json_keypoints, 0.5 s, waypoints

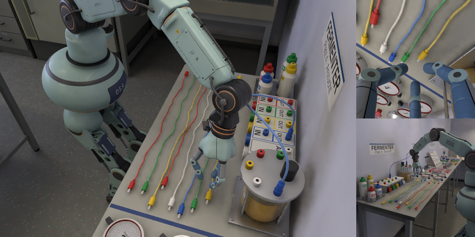R 537 -366 92, -9 -27 -96, 99 6 -11, 31, tips 0 -23 146, 20 11 147, -21 11 147. Base. Camera 602 -827 756, -23 69 -69, 95 31 -1
{"arm": {"points": [547.5, -333.1, 206.6, 512.1, -367.3, 94.3, 562.3, -364.2, 88.9], "thumb": [0.0, -23.2, 146.1], "index": [20.4, 11.5, 146.8], "middle": [-20.5, 11.3, 146.7]}, "base": [0.0, 0.0, 0.000]}

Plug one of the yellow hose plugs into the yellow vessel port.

{"arm": {"points": [555.1, -336.3, 179.7, 516.1, -370.2, 68.5, 566.2, -365.3, 61.0], "thumb": [0.0, -22.6, 146.2], "index": [20.8, 11.5, 146.1], "middle": [-20.7, 11.3, 146.8]}, "base": [-0.6, 0.2, 0.000]}
